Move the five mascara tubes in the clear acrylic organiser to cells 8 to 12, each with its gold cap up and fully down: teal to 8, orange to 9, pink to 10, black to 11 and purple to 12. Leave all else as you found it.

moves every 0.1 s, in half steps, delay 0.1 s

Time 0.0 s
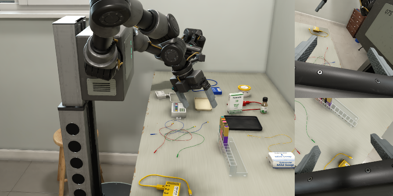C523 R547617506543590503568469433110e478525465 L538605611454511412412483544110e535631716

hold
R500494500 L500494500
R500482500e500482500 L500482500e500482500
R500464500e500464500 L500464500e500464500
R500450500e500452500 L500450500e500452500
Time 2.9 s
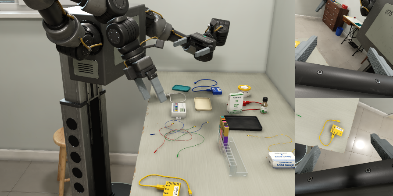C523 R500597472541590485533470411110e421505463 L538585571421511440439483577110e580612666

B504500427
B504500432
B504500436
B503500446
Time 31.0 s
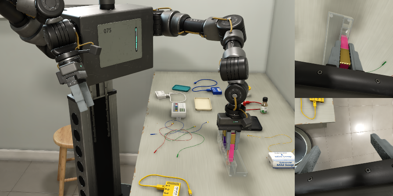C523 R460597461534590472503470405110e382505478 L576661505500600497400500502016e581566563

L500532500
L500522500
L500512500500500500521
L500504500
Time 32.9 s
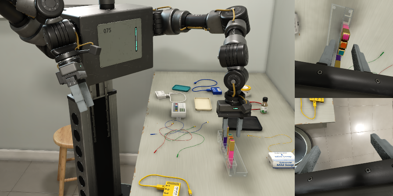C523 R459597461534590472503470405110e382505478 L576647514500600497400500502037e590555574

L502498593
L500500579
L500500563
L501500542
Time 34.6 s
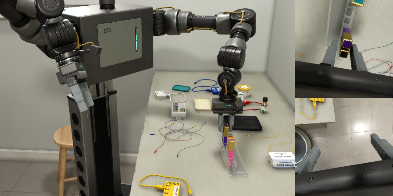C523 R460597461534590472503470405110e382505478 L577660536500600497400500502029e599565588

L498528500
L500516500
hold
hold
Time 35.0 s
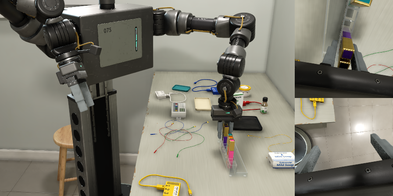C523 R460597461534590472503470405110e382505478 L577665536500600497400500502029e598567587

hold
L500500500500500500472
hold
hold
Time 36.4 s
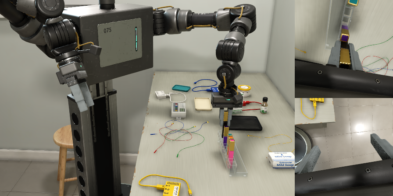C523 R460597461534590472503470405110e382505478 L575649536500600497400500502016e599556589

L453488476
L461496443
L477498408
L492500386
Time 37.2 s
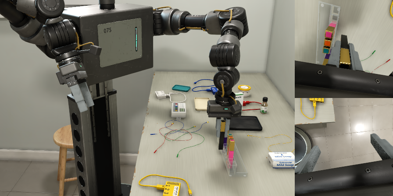C523 R460597461534590472503470405110e382505478 L568648504499600498400499502016e580558562

L545516463
L548516486
L535512496
L518506502
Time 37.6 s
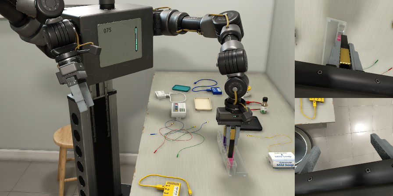C523 R460597461534590472503470405110e382505478 L576651500499600497400500502016e578560559

hold
hold
hold
L500500500
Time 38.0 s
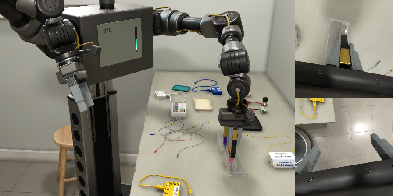C523 R460597461534590472503470405110e382505478 L576651500500600497400500502016e578561559

L500502500
L498506500
L498510500
L500512500
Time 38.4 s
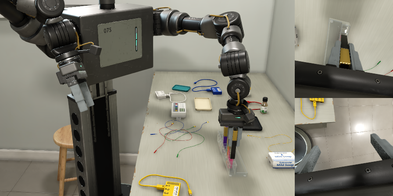C523 R460597461534590472503470405110e382505478 L576652500500600497400500502016e578561559

L500512500
L500510500
L500510500
L500510500
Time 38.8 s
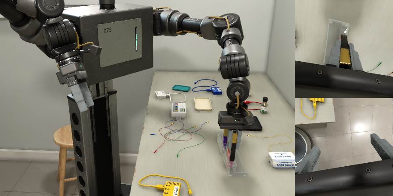C523 R460597461534590472503470405110e382505478 L576655499500600497400500502016e577563559

L500510500
hold
hold
hold
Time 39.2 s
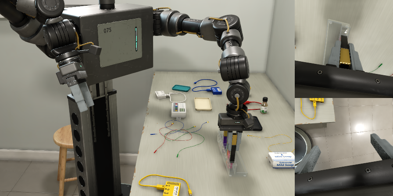C523 R460597461534590472503470405110e382505478 L576656499500600497400500502016e577564559

L500506502
L500514500
L502526500
L500534500
L500536500
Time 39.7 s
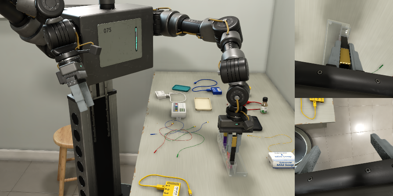C523 R460597461534590472503470405110e382505478 L576660500500600497400500502016e577567558

L500530500
L500522500
L500514500498500500521
hold
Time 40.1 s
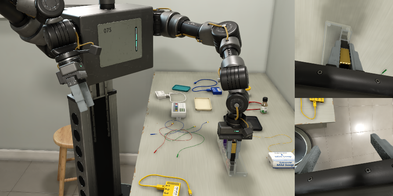C523 R460597461534590472503470405110e382505478 L576665499500600497400500502016e576570558

L500502502500500500500
hold
L500500500
hold
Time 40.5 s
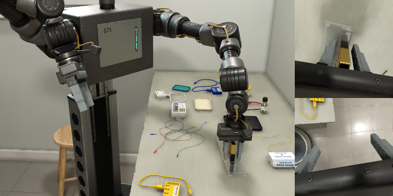C523 R460597461534590472503470405110e382505478 L576666500500600497400500502037e576571558

hold
hold
L500484500498500500500
L500464500496500499500e513468512
L502434502494500499500
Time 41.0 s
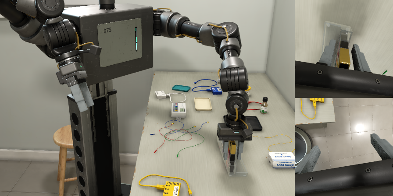C523 R460597461534590472503470405110e382505478 L576664499500600496400500502037e577568559

L500414512492500501500
L499420536490500501500
L502442565490500501500
L502470593492500501500
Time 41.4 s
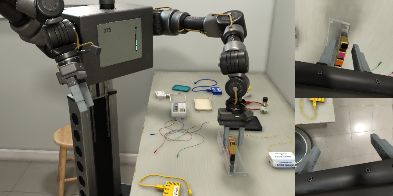C523 R459597461534590472503470405110e382505478 L576649504500600490400500502037e587557569

L503488605492500501500
L502498599492500501500
L500498581492500501500
L499500554494500501500
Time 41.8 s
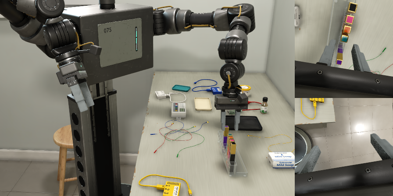C523 R460597461534590472503470405110e382505478 L577647523500599484400501502037e598556589

L500500532496500501500
L500500516
hold
hold
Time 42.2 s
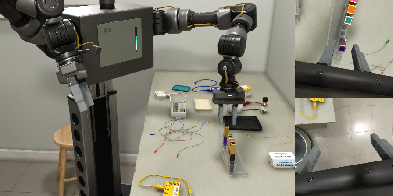C523 R460597461534590472503470405110e382505478 L577646529500598481400500502037e601557594

hold
L500512500
L502526502500500500492
L502550502e499526492
L500564500
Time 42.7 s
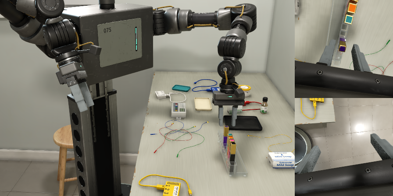C523 R460597461534590472503470405110e382505478 L577650529500598481400500502029e601560593

L500566500
L500556502
L500540500
L500526500
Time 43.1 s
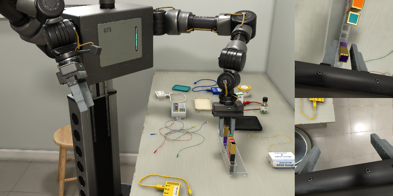C523 R460597461534590472503470405110e382505478 L577662529499598481400500502029e600567592

L500512500
hold
hold
L500500500500500500472
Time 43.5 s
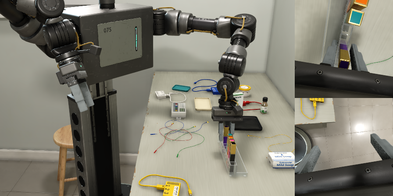C523 R460597461534590472503470405110e382505478 L577664529500598481400500502029e600568591

hold
hold
hold
hold
hold
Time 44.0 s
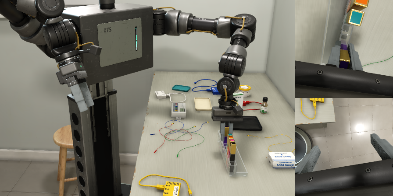C523 R460597461534590472503470405110e382505478 L577664529500598481400500502016e600568591

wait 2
L500482500
L500464500
L500438500
L498424502
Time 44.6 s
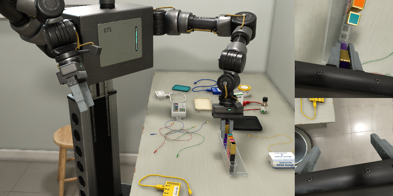C523 R460597461534590472503470405110e382505478 L577658529500598481400500502016e601564592

L488428500
L476448501
L461472491
L453488476
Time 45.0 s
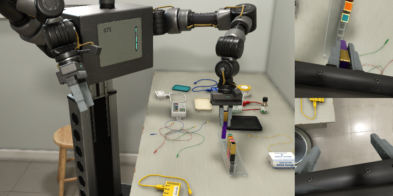C523 R460597461534590472503470405110e382505478 L573647529500598481400500502016e600557592

L463496443e470494438
L479498409e459498422
L492498386e449498413
L497500381
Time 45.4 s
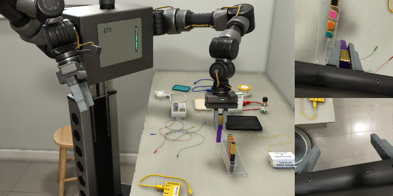C523 R460597461534590472503469405110e382505478 L567646513499598482400499502016e592556577

L504502390
L510504405
L529512433
L545518461
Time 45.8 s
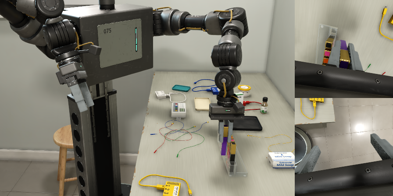C523 R459597461534590472503470405110e382505478 L569647494499598482400500502016e582558564

L546516486
L534512498
L518506502
hold
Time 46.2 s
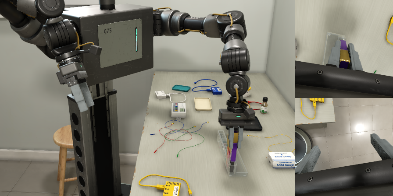C523 R460597461534590472503470405110e382505478 L576650492499598481400500502016e581561563

hold
hold
hold
L500502500
L500506500
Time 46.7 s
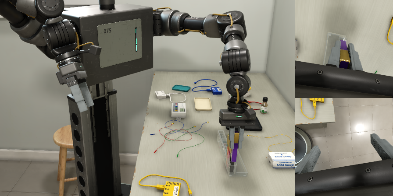C523 R460597461534590472503470405110e382505478 L576650492500598481400500502016e581561563

L498510500
L500512500
L500512500
L500510500
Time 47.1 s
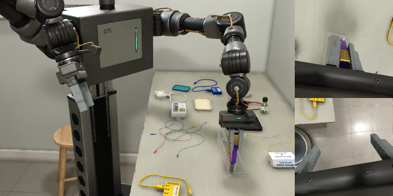C523 R460597461534590472503470405110e382505478 L576652492500598481400500502016e581562563

L500510500
L500510502
L500510502
hold
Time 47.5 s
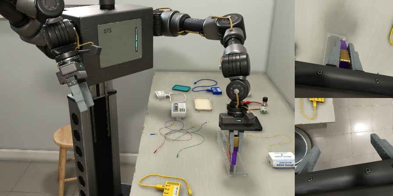C523 R460597461534590472503470405110e382505478 L576654492500598481400500502016e581564563

hold
hold
L500506500
L500514500
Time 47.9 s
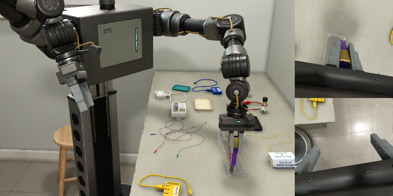C523 R460597461534590472503470405110e382505478 L576655492500598481400500502016e581564562

L500526500
L500534500
L500536500
L500530500
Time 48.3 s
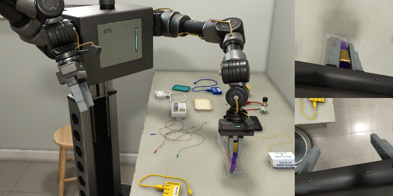C523 R460597461534590472503470405110e382505478 L576661492499598481400500502016e580568562

L500520500
L500512500
hold
hold
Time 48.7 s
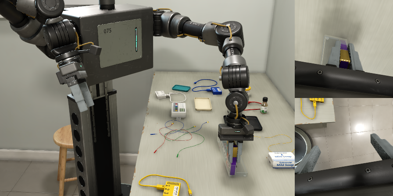C523 R460597461534590472503470405110e382505478 L576664492500598481400500502016e580570561

L500500500
hold
hold
L500500502500500500521
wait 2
L500500500
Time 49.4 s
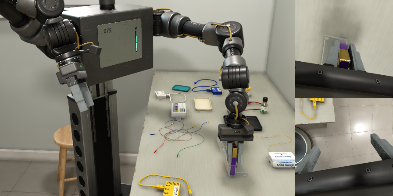C523 R460597461534590472503470405110e382505478 L576664492500598481400500502035e580570561

hold
hold
L500492500500500500509
L500480500
L500456500500500500520
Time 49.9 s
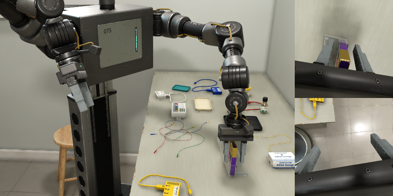C523 R460597461534590472503470405110e382505478 L576663492500598481400500502046e580569562

L500430500
L498408502500500500525
L495398509
L487400525500500500524
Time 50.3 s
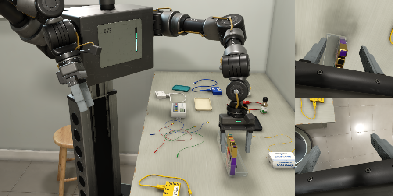C523 R460597461534590472503470405110e382505478 L576649493500598481400500502085e582559564

L477414541
L471430551500500500511
L474446549
L479462538e513464528
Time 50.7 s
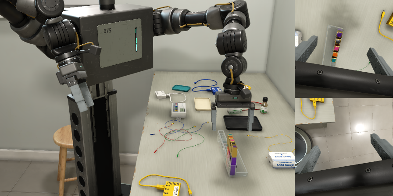C523 R460597461534590472503470405110e382505478 L571633500500598481400500502110e587549572

L485476524e508474519
L492488513
hold
L500500502
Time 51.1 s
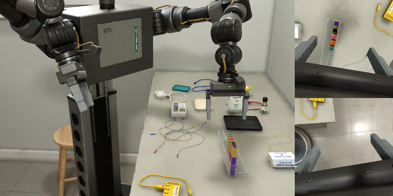C523 R460597461534590472503470405110e382505478 L569628505500598481400500502110e588545574

hold
hold
hold
hold
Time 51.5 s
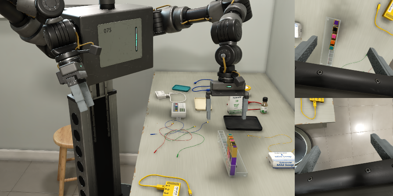C523 R460597461534590472503470405110e382505478 L569628505500598481400500502110e588545574

hold
hold
hold
hold
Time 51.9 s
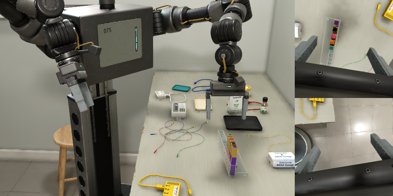C523 R460597461534590472503470405110e382505478 L569628505500598481400500502110e588545574

done
